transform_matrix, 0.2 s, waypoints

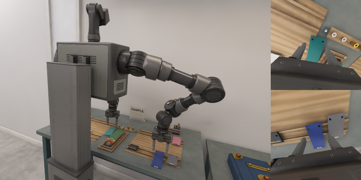R 207 -386 909, 0 0 -100, 10 -99 0, 68. L 356 67 899, 0 0 -100, 24 -97 0, 66. Base. Camera -576 -549 1437, 89 41 -21, 43 -90 7
right matrix: 0.995 0.102 0.001 0.207 0.102 -0.995 0.003 -0.386 0.001 -0.003 -1.000 0.909; gripper: 0.068
left matrix: 0.971 0.240 0.001 0.356 0.240 -0.971 0.000 0.067 0.001 0.000 -1.000 0.899; gripper: 0.066
base: 0.000 0.000 0.000

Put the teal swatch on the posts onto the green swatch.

right matrix: 0.995 0.102 0.000 0.207 0.102 -0.995 0.003 -0.386 0.001 -0.003 -1.000 0.909
left matrix: 0.969 0.249 0.005 0.360 0.249 -0.968 -0.027 0.065 -0.002 0.027 -1.000 0.887
